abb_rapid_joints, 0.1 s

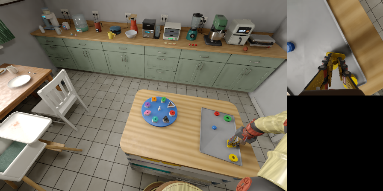R joints 29 29 31 84 0 35 -3, 558 -295 37, 0 0 -100, -45 -90 0, 14. Torso joints 307. Base. Camera 52 214 916, 62 22 -75, 33 -94 0
MoveAbsJ [29.4,29.2,30.8,84.4,0.4,35.3,-3.3], vmax, fine, tool0;
g_MoveTo 13.9;
Set_torso [306.6];
Set_base [0.0,0.0,0.0];

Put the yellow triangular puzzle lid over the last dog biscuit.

MoveAbsJ [29.3,27.7,30.3,85.0,0.4,36.6,-3.2], vmax, fine, tool0;
g_MoveTo 8.2;
Set_base [0.1,0.3,0.0];
